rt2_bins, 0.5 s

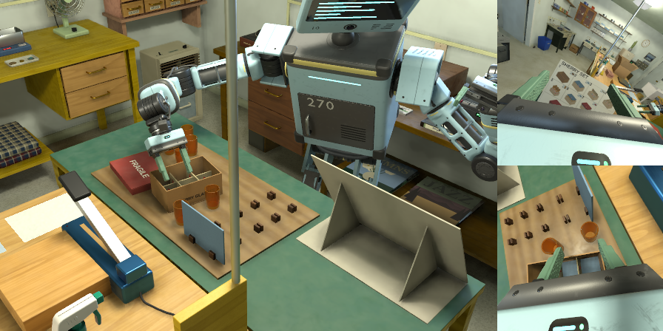R 590 -331 140, 34 55 -76, 84 -54 -1, 65. L 355 431 385, 97 -20 -11, -17 -96 24, 110. Base. Camera 1668 386 966, -77 -35 -53, -41 91 0

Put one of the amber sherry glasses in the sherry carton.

0 154 138 116 132 125 129 105 128 128 128 128 128 128 0 128 128 128
